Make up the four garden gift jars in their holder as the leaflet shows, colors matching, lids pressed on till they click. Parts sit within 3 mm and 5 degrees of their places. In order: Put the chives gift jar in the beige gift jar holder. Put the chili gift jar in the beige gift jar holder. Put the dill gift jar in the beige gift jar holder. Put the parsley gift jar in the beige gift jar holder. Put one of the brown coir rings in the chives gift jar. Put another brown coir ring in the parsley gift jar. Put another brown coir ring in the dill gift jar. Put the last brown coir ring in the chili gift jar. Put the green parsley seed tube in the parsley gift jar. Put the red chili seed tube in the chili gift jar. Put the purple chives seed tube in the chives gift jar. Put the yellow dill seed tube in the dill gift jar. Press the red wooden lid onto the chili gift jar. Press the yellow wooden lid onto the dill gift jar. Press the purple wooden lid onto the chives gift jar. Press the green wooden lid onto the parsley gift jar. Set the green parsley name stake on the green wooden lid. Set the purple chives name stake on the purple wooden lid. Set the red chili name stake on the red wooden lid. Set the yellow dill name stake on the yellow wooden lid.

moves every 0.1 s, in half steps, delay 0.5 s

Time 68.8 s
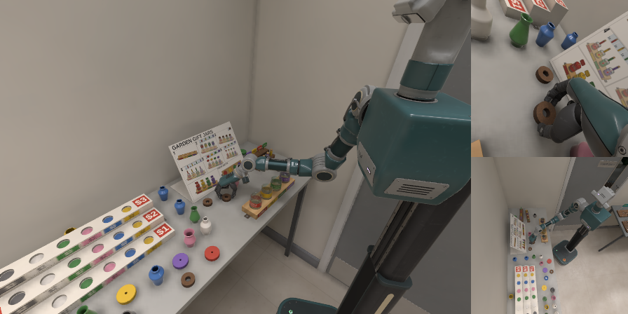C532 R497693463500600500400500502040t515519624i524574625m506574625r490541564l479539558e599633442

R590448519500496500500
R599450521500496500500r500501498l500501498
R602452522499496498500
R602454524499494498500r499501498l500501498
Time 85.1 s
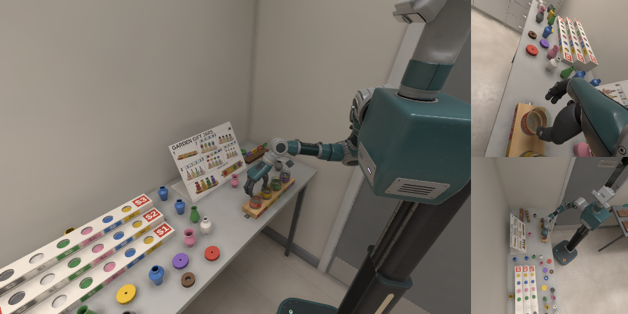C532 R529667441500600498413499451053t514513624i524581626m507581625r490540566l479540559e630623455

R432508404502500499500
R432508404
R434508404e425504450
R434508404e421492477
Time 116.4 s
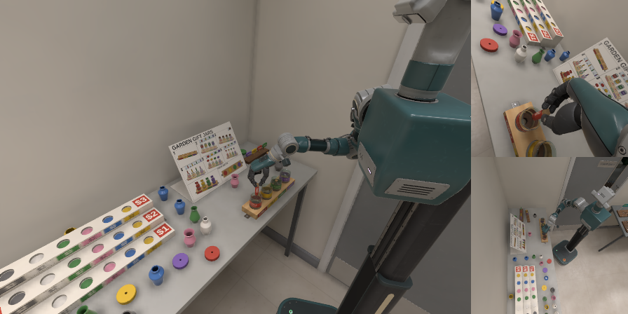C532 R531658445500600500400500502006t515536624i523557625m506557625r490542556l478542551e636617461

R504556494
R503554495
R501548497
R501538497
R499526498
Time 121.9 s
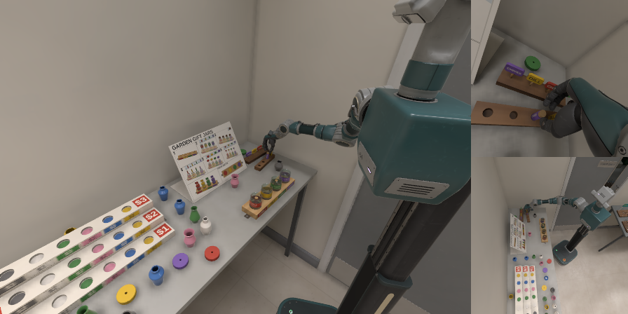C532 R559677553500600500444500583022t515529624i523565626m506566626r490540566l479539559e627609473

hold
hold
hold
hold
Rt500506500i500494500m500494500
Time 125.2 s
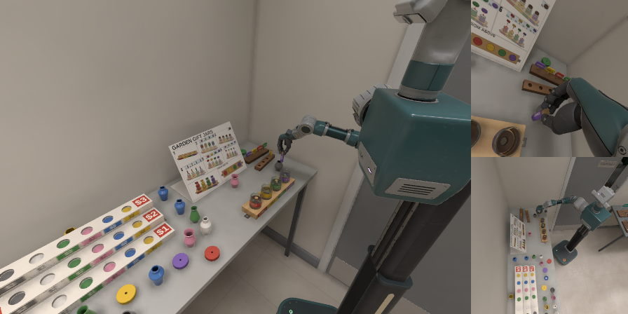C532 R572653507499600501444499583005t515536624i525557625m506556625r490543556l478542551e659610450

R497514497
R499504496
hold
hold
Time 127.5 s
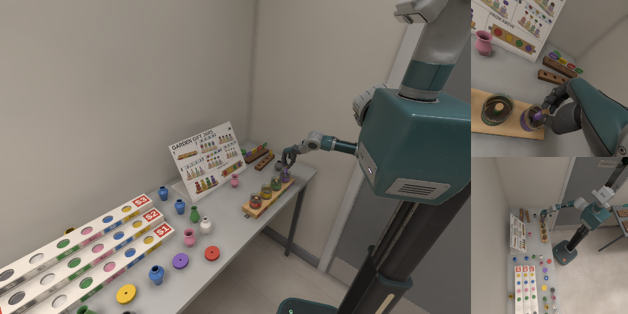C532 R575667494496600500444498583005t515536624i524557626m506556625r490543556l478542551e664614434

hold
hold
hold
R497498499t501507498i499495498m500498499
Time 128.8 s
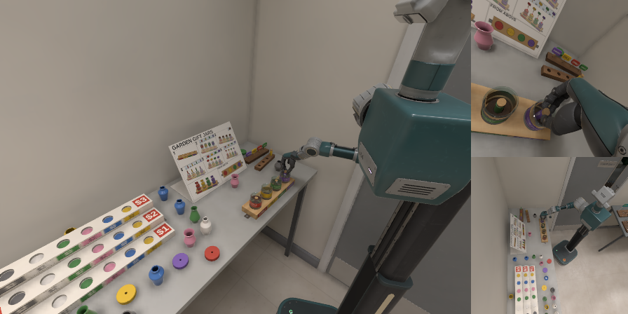C532 R575673494495600500444497583010t515534624i524560626m506558625r490543556l478542551e663616432

R482494615501500497500r500499504l500500503
R483494617501500497500r500500502l500500502
R482494615501500496500r500500502
R482494615r500500502
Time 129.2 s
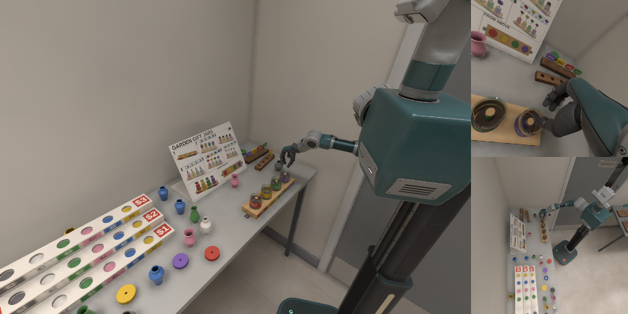C532 R574665500495600500444497583018t515531624i523564626m506563625r490541559l478541554e663612438

R482496615501500497500l500500501
R484496614501500497500
R484496614501500497500
R484500608501500497500
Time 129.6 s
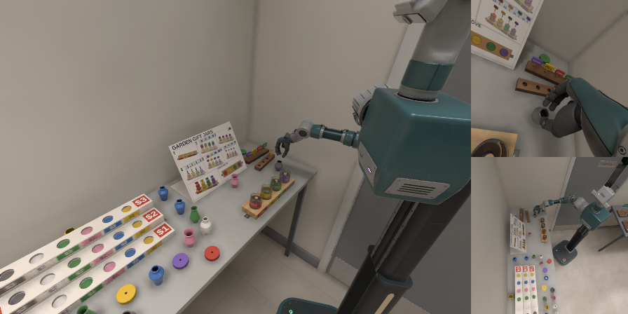C532 R571664523497600500444499583018t515530624i524564626m506563625r490540564l478540558e656609454

R488516581
R493532551
R498540520
R499532504
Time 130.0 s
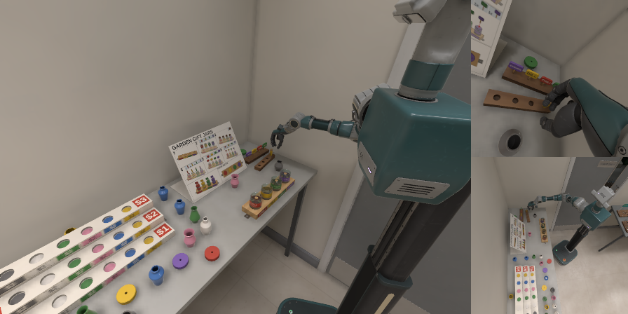C532 R568663547499600499444500583019t515530624i524564626m506563625r490540566l478539559e644604469

R501520496502500499500
hold
hold
hold
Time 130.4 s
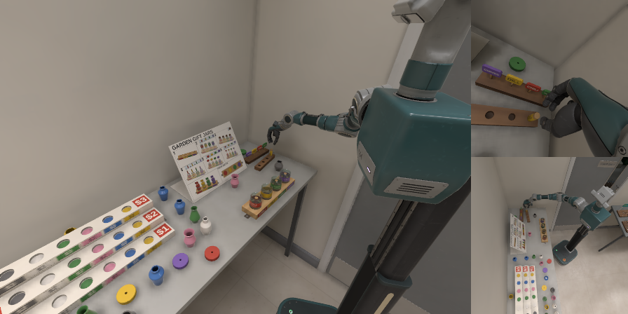C532 R566668563500600499444501583019t515530624i524564626m506564625r490540566l478539559e631600479

hold
R503498495
R504496494
R504496494
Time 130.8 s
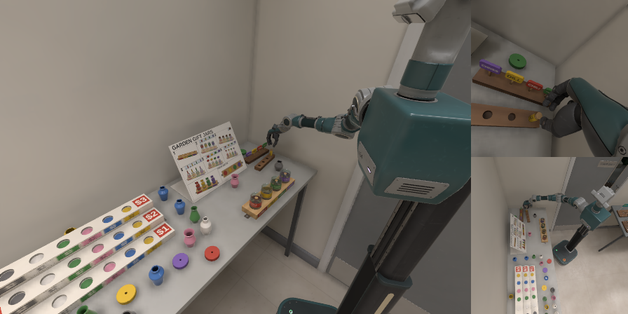C532 R566671563500600500444500583019t515530624i524564626m506564625r490540566l478539559e627602479

hold
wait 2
R501518496t500498500i500501499m501502500
R499538496
R499544496i500501500
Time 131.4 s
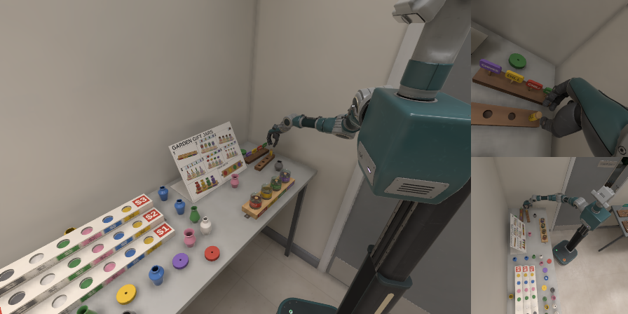C532 R566671563500600500444500583019t515530624i524564626m506564625r490540566l478539559e628602478

R499532496
R501516496
hold
hold
hold
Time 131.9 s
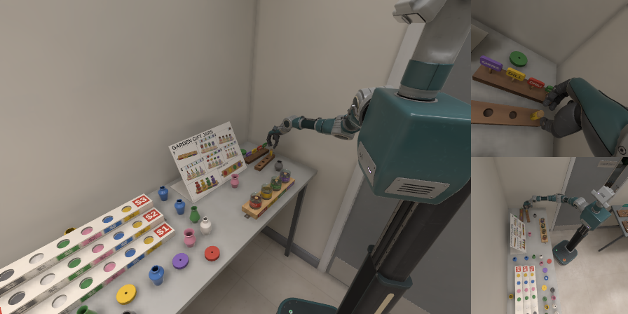C532 R566675563500600500444500583021t515529624i524565625m507565625r490540566l478539559e626603478

Rt500505500i500495500m500495500
hold
Rt500505500i500494500m500495500
Rt500504500i500494500m500495500
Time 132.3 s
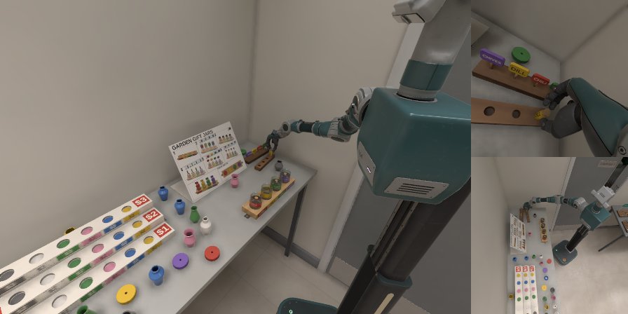C532 R566680563500600500444500583022t515528624i524565625m507565625r490540566l478539559e623605477

Rt500504500i500494500m500495500
Rt501500500i500494500m499500500
Rt500503499i499498499m499499499
Rt501509497i499497498m499496498r500500499l501500499
Rt501513496i498496498m500495498r500500497l501500497
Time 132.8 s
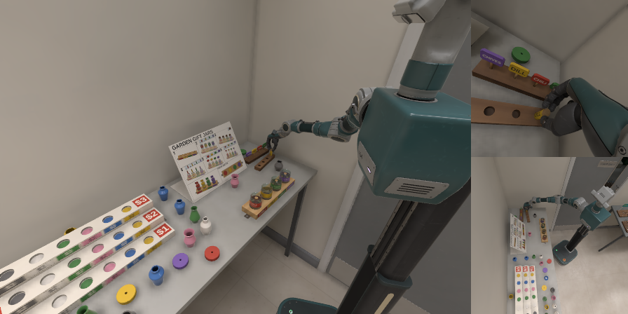C532 R566679563500600500444500583012t515533624i524560626m507561625r490540566l478539559e623605477

Rt501511497
R501486496t501509497r500500497
R503468495i499495498m500495498r500500497l500500498
R501450491500498500500l500500498
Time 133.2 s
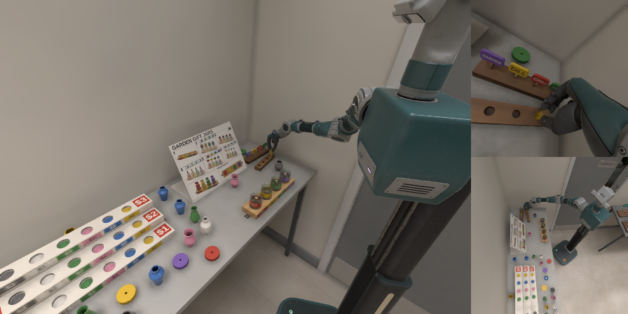C532 R566679563500600500444500583009t515533625i524555626m506559625r490540566l478539559e623605477

R500442481500496500500r500500497l500501498e536474507
R494446456500488500500
R490458421500480500500t500509497r500501497l500501498
R483470394500472500500t500510497i499495498m500495498l500501498
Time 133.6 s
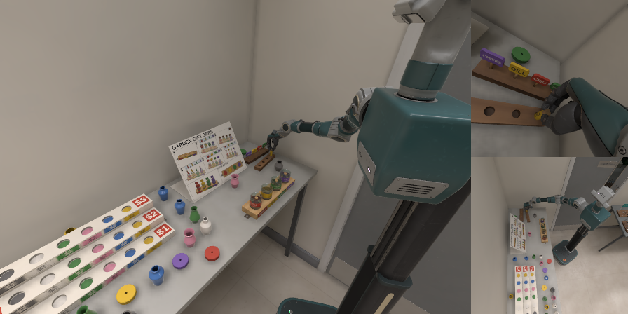C532 R566679563500600500444500583006t515536624i523556626m506558625r490540563l479540557e624605477

R481476382500470500500t500512496i499494498m500494497l500501498
R479478381498468501500t501513496m500493497r499501498l500501498
R479478381498468501500
R477480381498468501500m499493497r500501499
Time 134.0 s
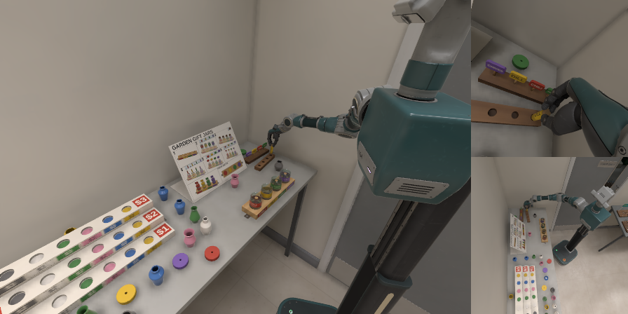C532 R565669560500600500441500581006t515535624i524556625m506558625r490540560l479540554e632600478

R476480380500468500500t500513496r500502499
R476480380500468500500
R478478379498466501500
R478480379498466501500e520484496
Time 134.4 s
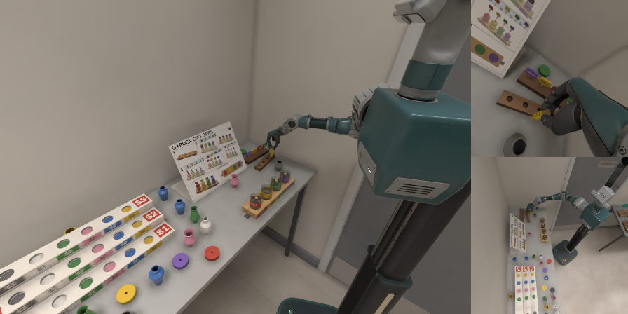C532 R561664538500600501426500568006t515536624i524555625m507558625r490541557l478542552e644600472

R476480380497468499500
R476480380497468499500
R477478381498468501500
R477480381500468500500
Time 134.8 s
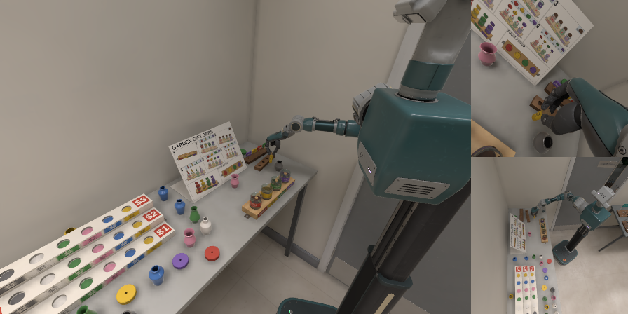C532 R557660515500600501413499550005t515536624i524556625m506558625r490543556l478542551e652600467

R477480383500468500500
R480490397500472500500
R485506419498478501500
R490524449498486501500
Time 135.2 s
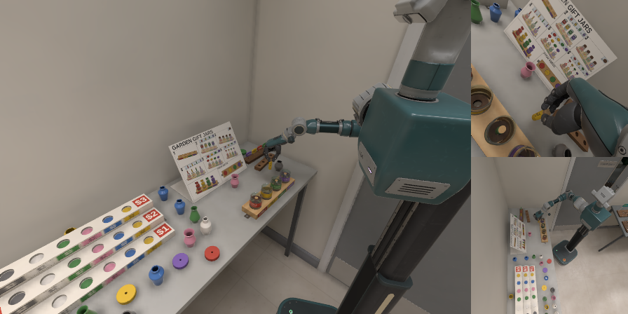C532 R552655491500600501404500529005t515536624i524556625m506558625r490543556l478542551e655598466

R494532475
R497528490
R499514496
hold
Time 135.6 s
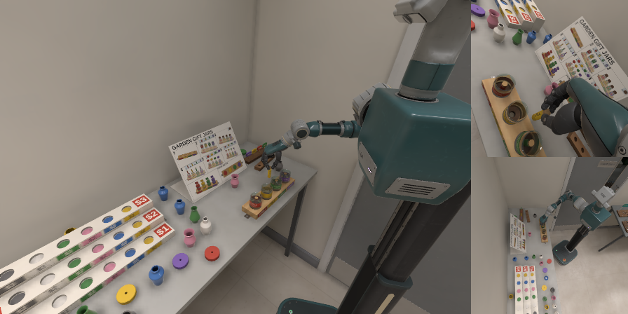C532 R548652469500600501400500508005t515536624i524556625m506558625r490543556l478542551e654598467

hold
hold
hold
R499500498
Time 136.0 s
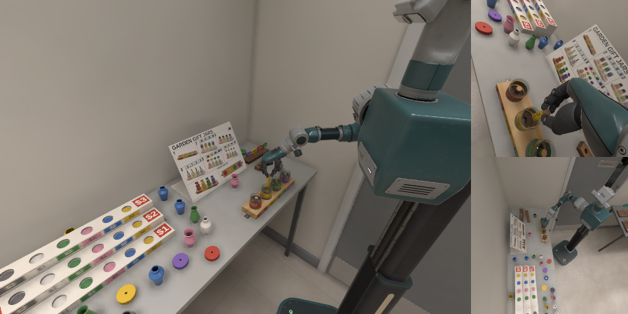C532 R546657462500600500400500502005t515536624i524556625m506558625r490543556l478542551e652601466

R498502501
hold
R499500498
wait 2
R501520496503500501500
R500540494503500503500
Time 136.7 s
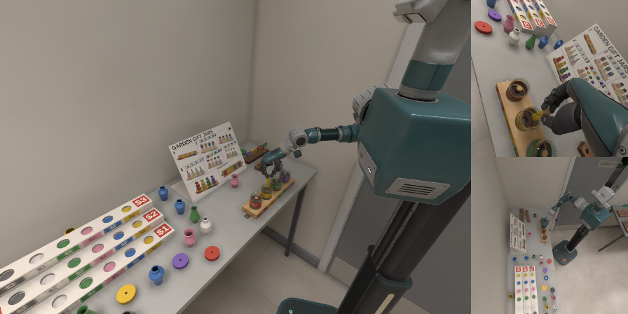C532 R546658462500600500400500502005t515536624i524556625m506558625r490543556l478542551e652601466

R501554491503500503500
R500554494
R501550496t499512496
R499540498501500502500
R499526498
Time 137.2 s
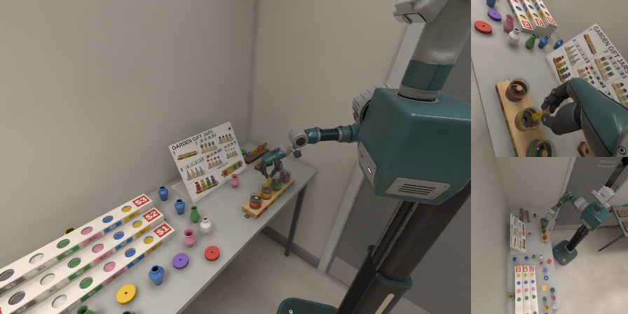C532 R546659462500600501400500502005t515536624i524556625m506558625r490543556l478542551e652601466

R499516498
R499508498
R499506498
R499502498
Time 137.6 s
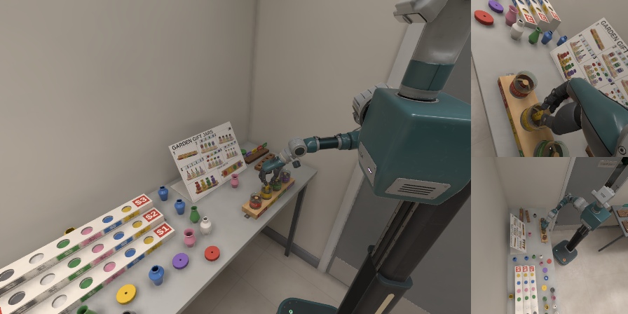C532 R546670461498600502400498502005t515536624i524555625m506558625r490543556l478542551e652606462

hold
hold
Rt500506498i499497499m500496498
R501498497t501500500i500499500m500499500
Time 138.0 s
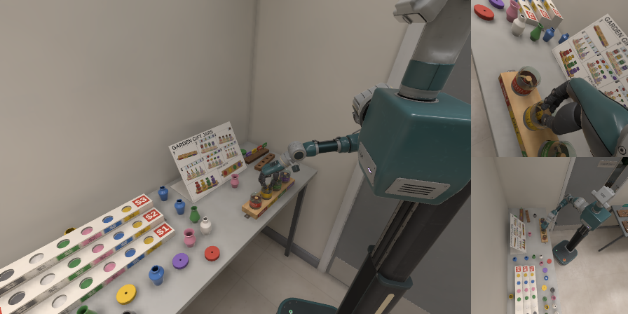C532 R546674461498600502400498502005t514536624i524555625m506558625r490543556l478542551e651608460

R501496497t500499500i500501500m500501500
R499492498t500499500i500502500m500502500
R499478498t500499500i500503500m500503500
R499466496t500498500i500503500m500503500
R496460487t500496500i500506500m500504500r500498504l500499503
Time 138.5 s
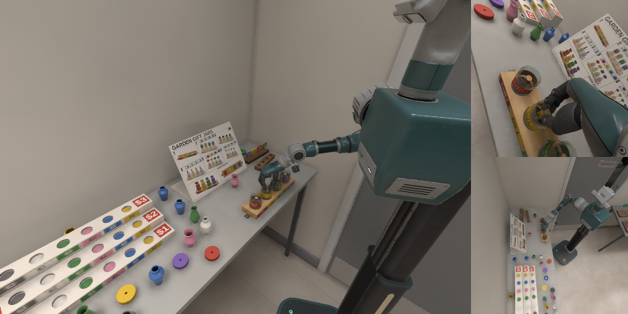C532 R546675461498600502400498502006t514536624i524555625m506558625r490543556l478542551e651608460

R490464476m500502500
R481474460r500498507l501498506
R476488451l500499503
R479496454r500499504l500500503
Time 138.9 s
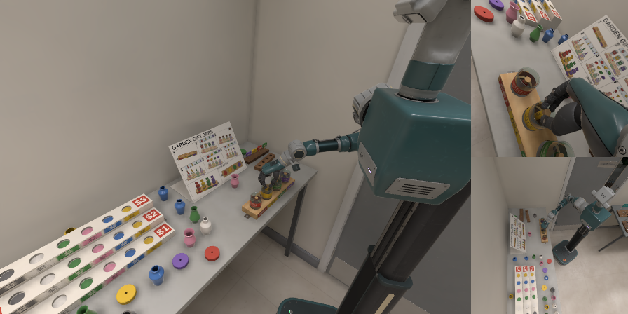C532 R546672461498600502400497502011t515534624i524558626m506561625r490543556l478542551e651607461

R485498467r500500502l500500502
R493500483r500500502
Rr500500502
Rl501500501
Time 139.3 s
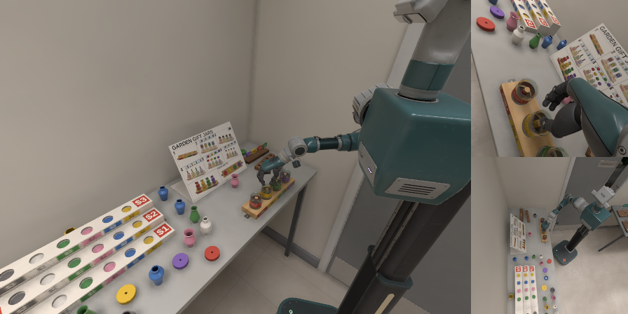C532 R543666456498600502400498502018t515530624i524563625m506564625r490541562l478540556e651608461

hold
Rl500499501
Rl500499501 B502502500
B506509500
